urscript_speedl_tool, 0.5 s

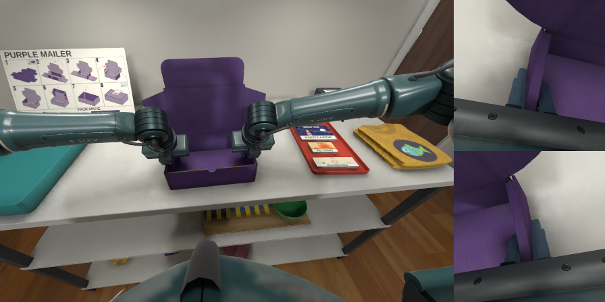R 63 373 407, -6 89 45, 99 1 12, 9. L -166 373 382, -7 89 46, 99 1 13, 11. Base. Head -6 42. Camera 1192, 0 67 74, 100 0 0

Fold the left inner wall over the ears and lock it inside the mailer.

speedl(in_tool([0.000, 0.000, 0.000, 0.00, 0.00, 0.00]), a=5) # right
rq_move(240) # right
speedl(in_tool([0.012, 0.003, -0.020, 0.00, 0.01, -0.01]), a=5) # left
rq_move(246) # left
set_base([0.000, 0.000, 0.000])
set_head([0.00, 0.00])
